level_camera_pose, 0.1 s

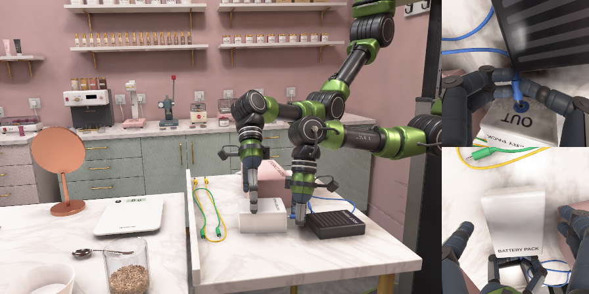R 70 318 746, 0 100 0, 3 0 100, 112, tips 0 -65 146, 12 64 146, -12 64 147. L 193 385 748, 1 95 31, -23 31 -92, 4, tips 0 13 127, 12 -9 130, -12 -8 130. Base. Camera 401, -1 24 97, 100 3 0
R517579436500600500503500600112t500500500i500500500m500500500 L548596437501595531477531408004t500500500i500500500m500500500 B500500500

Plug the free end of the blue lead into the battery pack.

R517586436500600500502500600112t500501500 L549596437501595531477531408000t500493497i500507496m500506496
